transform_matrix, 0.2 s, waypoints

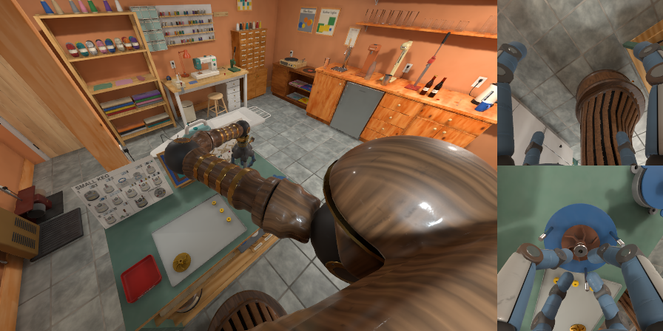R 702 -447 1034, 0 0 -100, -92 40 0, 37, tips 0 -29 179, 29 0 178, 0 28 179, -28 0 179. L 50 563 866, 0 0 -100, 97 23 0, 195, tips 0 110 179, 110 0 179, 0 -110 179, -110 0 179. Base. Head -36 46. Camera 99 -46 1791, 56 -41 -72, -59 -81 0
right matrix: -0.395 -0.919 0.002 0.702 -0.919 0.395 -0.004 -0.447 0.003 -0.003 -1.000 1.034; gripper: 0.037; thumb: 0.000 -0.029 0.179; index: 0.029 0.000 0.178; middle: 0.000 0.028 0.179; ring: -0.028 0.000 0.179
left matrix: -0.226 0.974 0.003 0.050 0.974 0.226 0.003 0.563 0.002 0.003 -1.000 0.866; gripper: 0.195; thumb: 0.000 0.110 0.179; index: 0.110 0.000 0.179; middle: 0.000 -0.110 0.179; ring: -0.110 0.000 0.179
base: 0.000 0.000 0.000
head: -0.629 0.800

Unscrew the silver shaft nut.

right matrix: -0.481 -0.876 0.001 0.702 -0.876 0.481 -0.005 -0.447 0.004 -0.003 -1.000 1.024; gripper: 0.038; index: 0.029 0.000 0.179; ring: -0.029 0.000 0.179
left matrix: -0.226 0.974 0.002 0.050 0.974 0.226 0.002 0.563 0.002 0.003 -1.000 0.866
